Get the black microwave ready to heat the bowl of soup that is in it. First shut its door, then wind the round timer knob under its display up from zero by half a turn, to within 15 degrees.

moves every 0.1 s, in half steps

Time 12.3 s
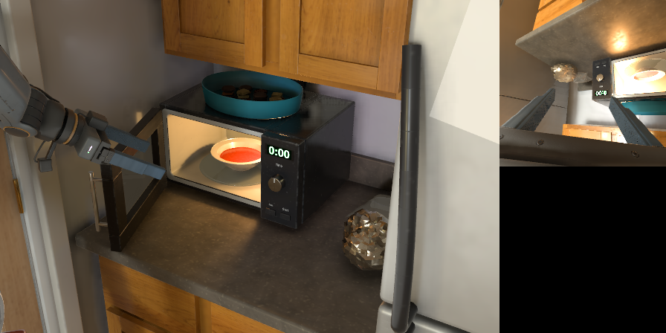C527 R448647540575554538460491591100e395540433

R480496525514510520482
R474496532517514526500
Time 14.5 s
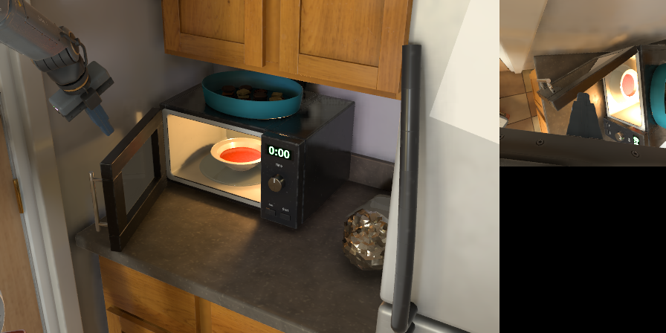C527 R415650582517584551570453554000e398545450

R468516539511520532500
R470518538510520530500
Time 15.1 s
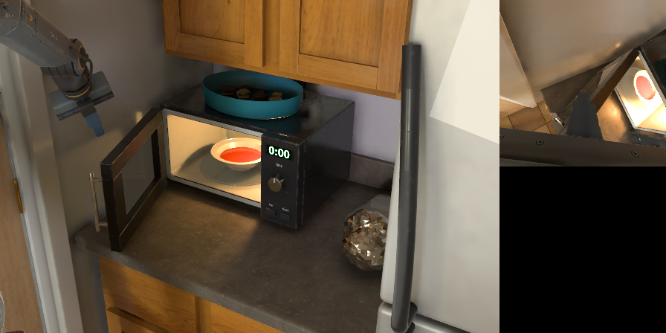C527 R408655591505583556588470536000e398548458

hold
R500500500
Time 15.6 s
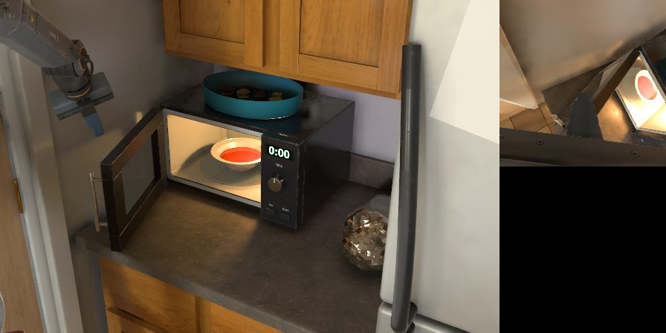C527 R407656592504583556589472535000e399549459

R501524497496504501500
R504548499493506503500
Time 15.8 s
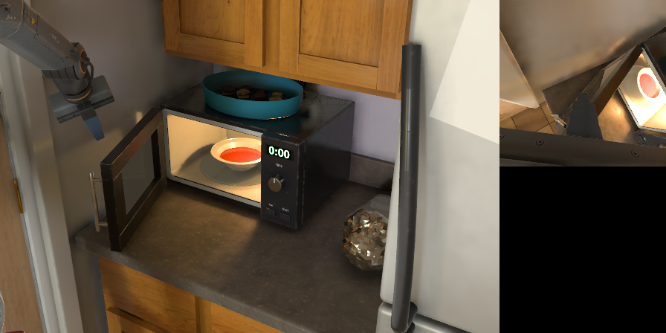C527 R407659592504584555590473534000e399549460

R509572496490508506500
R521576494488514509500
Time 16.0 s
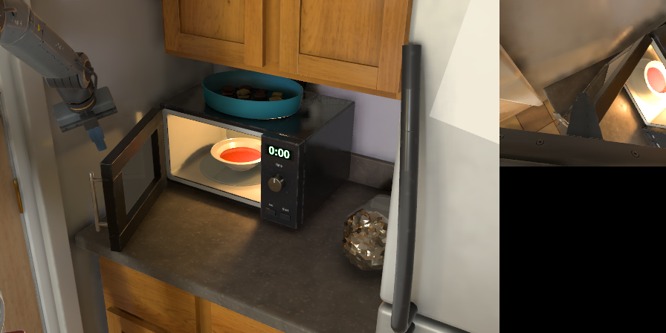C527 R408665592504585552591476533000e399551464

R537560490490518508500
R560534489494522507500
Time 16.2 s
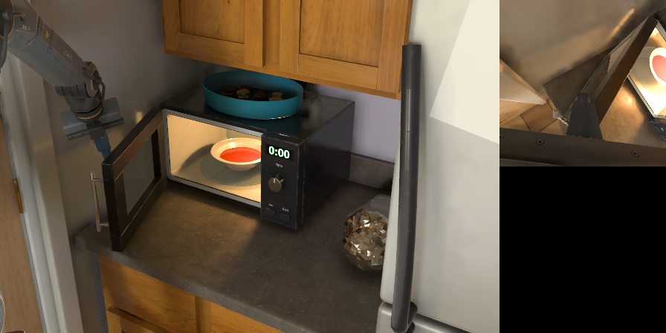C527 R413673590505588548595481526000e401553467

R584516488499526507500
R602502491500528506500
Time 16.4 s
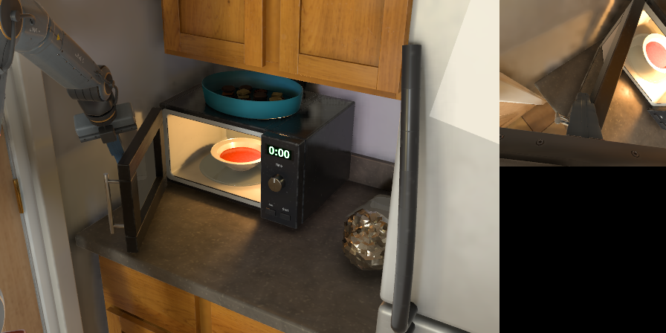C527 R422674589507588547597483517000e403554468

R611498497502530506500
R614500506502530506500
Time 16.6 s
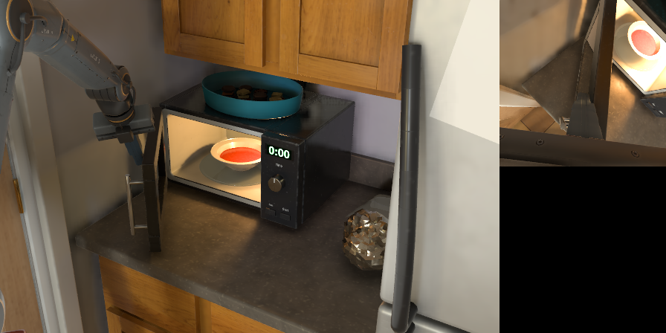C527 R434673589510588547599485506000e407555469

R613500513504530505500
R611500524506528504500
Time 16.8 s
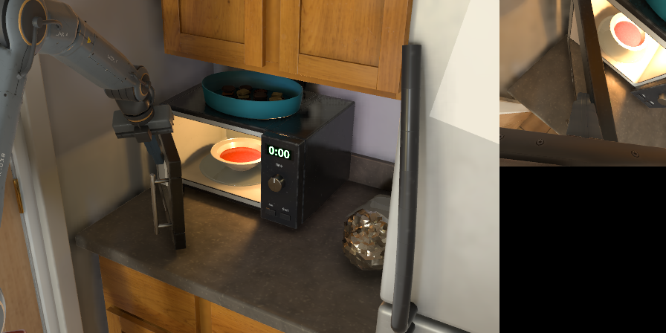C527 R443674590512588547599487498000e411556470

R608500534509528505500
R606498544510526504500
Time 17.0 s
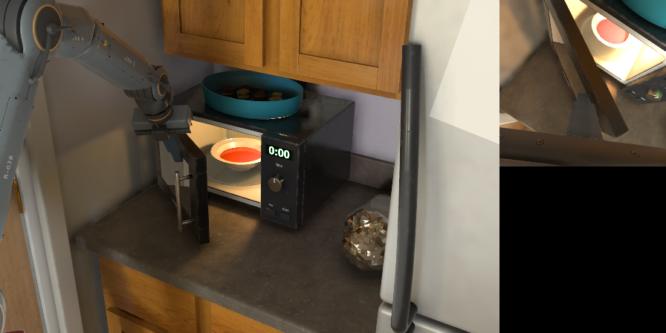C527 R457674595516586548598490485000e415559473

R603498552510524503500
R595498559512522502500
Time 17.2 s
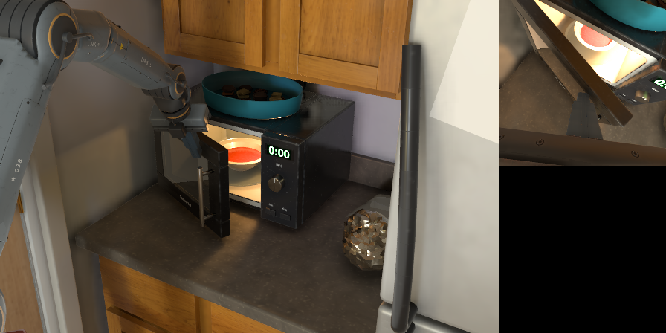C527 R465673599518585549597491479000e420563477

R588500564512520504500
R575500565514518503500
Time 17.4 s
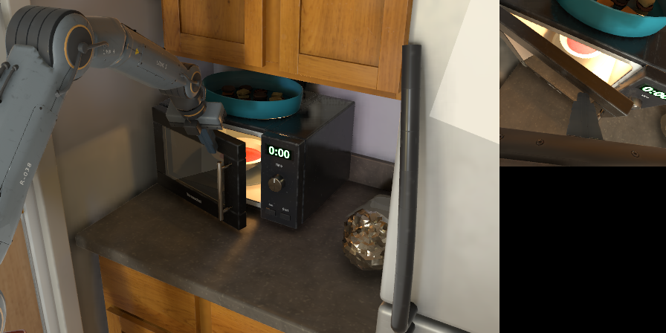C527 R476673607521583551595494470000e424568481

R561498562513516501500
R546498555512514502500
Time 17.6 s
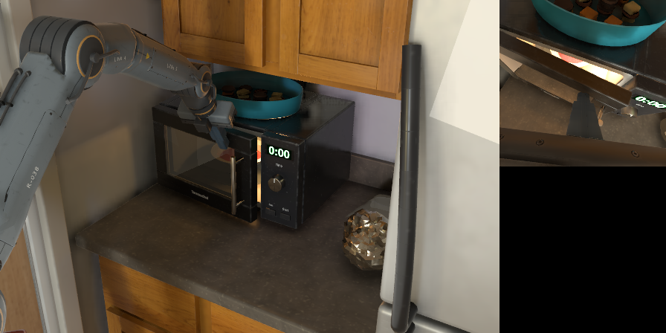C527 R482673613523581554593496465000e427573485

R538498545510512503500
R527500535509508501500
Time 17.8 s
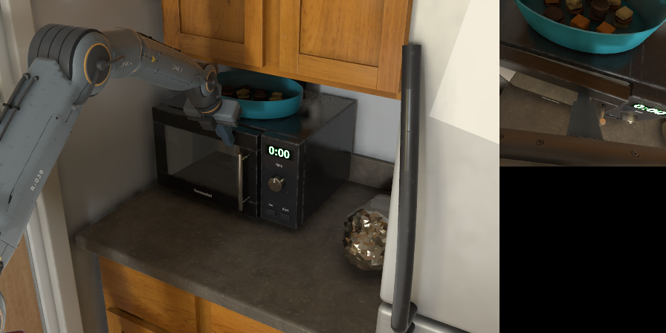C527 R485673617524580555592499461000e429577488

R522498528507506501500
R519498525
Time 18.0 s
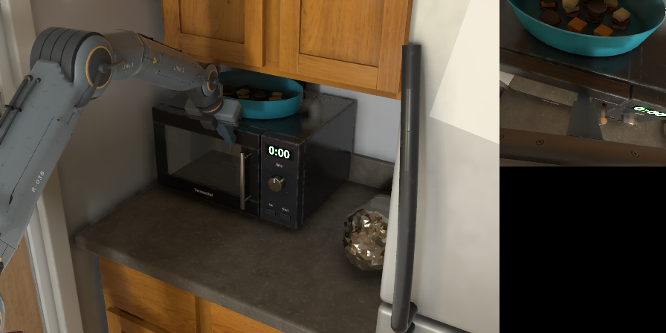C527 R486673619524580555591500459000e429579489

hold
hold
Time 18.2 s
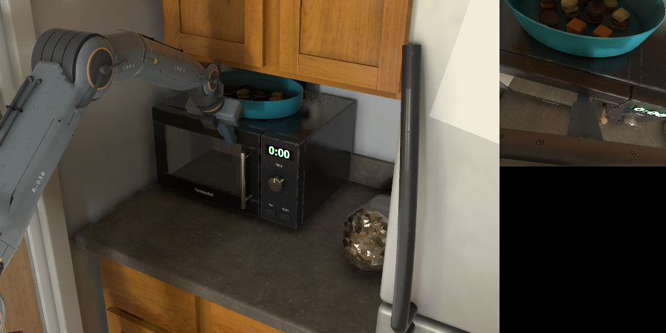C527 R486673619524580555591500459000e429579490

R509500501507498495500
R503500486510496492510
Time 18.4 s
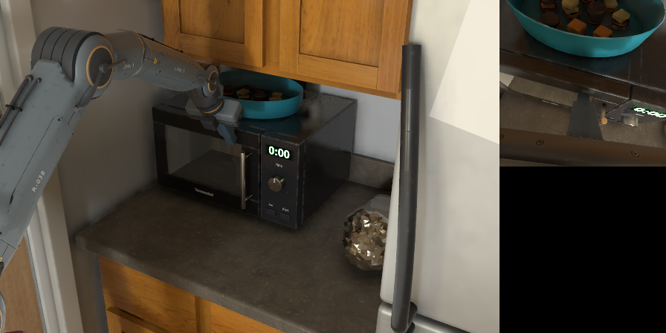C527 R486673619525579556591500459000e429578489

R487500458514494486508
R471502432517492483522
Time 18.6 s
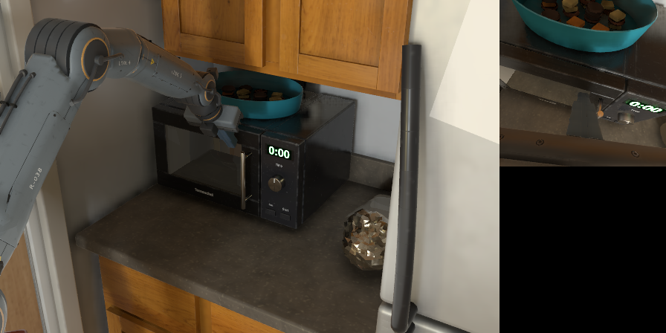C527 R485674613528574561592497462000e428574486

R475508426520492481500
R498520430523494478529
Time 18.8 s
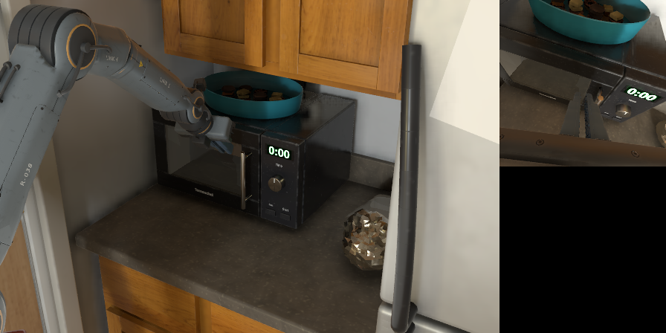C527 R483675605531567567593494464012e426567480

R523532444524496475500
R542536455526500474531
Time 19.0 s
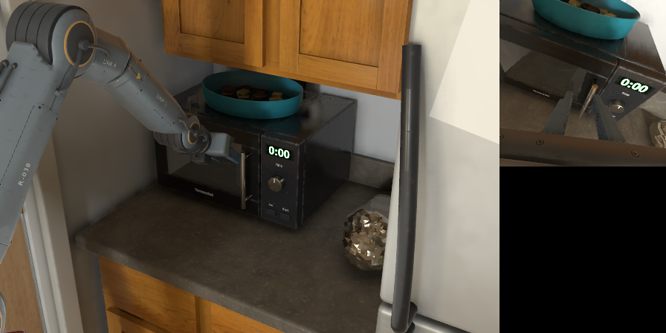C527 R485678600535558574593488465049e426566477

R557542460526502473500
R559540459525502471513
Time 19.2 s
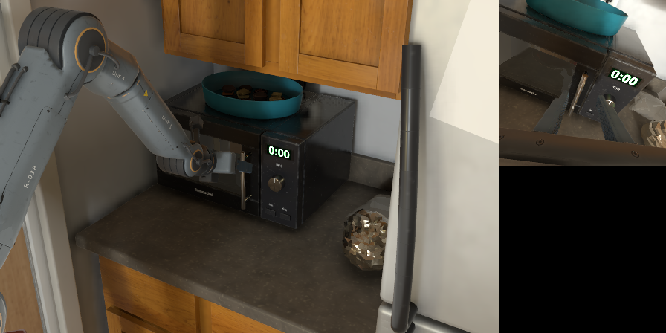C527 R491683596541547578591483463064e429568479

R556538462525504471500
R556538467527504470500
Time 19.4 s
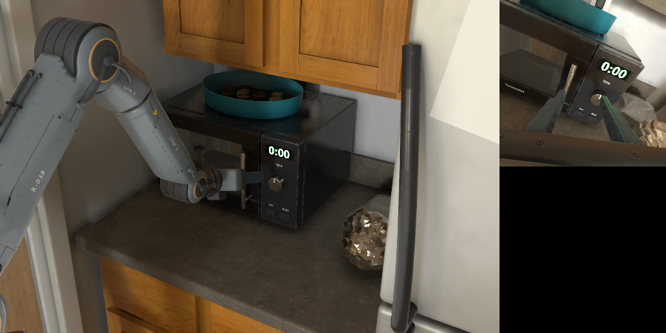C527 R497687592546536581589477460067e434573482

R551534477527504470500
R548532490526504473500
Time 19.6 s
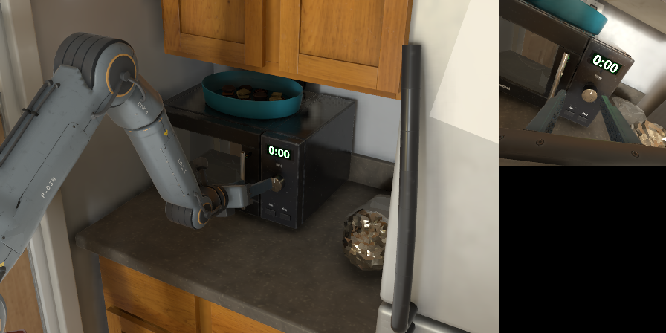C527 R502690590550523584586472457067e439580485

R541526505526502473500
R538520515524502475500
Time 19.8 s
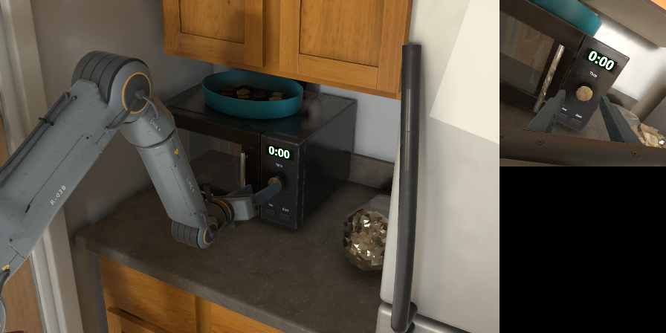C527 R506693591552511585583468454067e443589490

R526514516519502482500
R515508511513502488500
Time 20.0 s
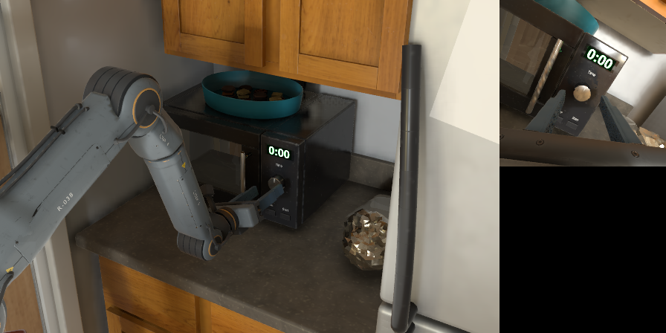C527 R508694592553504585581466452067e446596493

R509502505508500493500
hold
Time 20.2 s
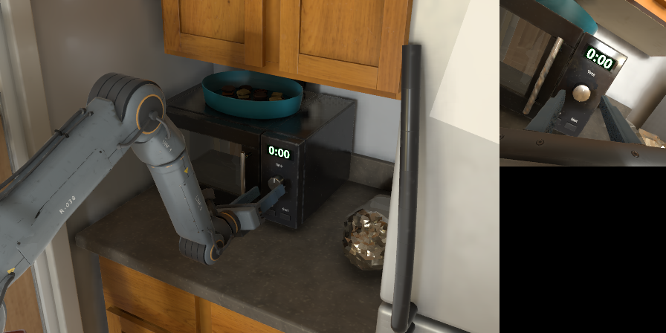C527 R509695593553500585580465451067e447600494

hold
hold
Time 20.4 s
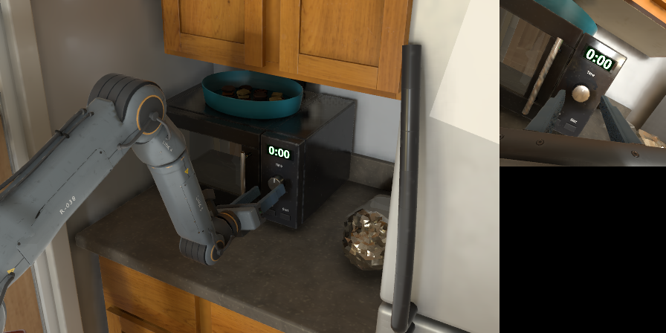C527 R509694593553499585580465450067e448600494

R504502509498500501494
R510502520498500501489
